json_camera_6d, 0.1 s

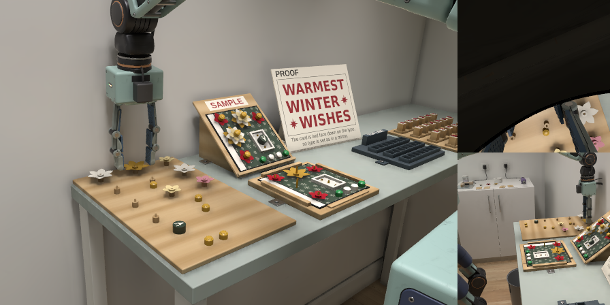R -192 8 900, -8 92 38, 83 -15 53, 54. Base. Camera 363, 4 -94 -34
{"arm": {"position": [-0.192, 0.008, 0.900], "rotation": [-0.546, -0.360, 0.756, 0.834, -0.150, 0.531], "gripper": 0.054}, "base": [0.000, 0.000, 0.000]}

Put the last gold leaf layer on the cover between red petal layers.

{"arm": {"position": [-0.192, 0.011, 0.901], "rotation": [-0.546, -0.362, 0.756, 0.834, -0.150, 0.531], "gripper": 0.054}, "base": [0.000, 0.000, 0.000]}
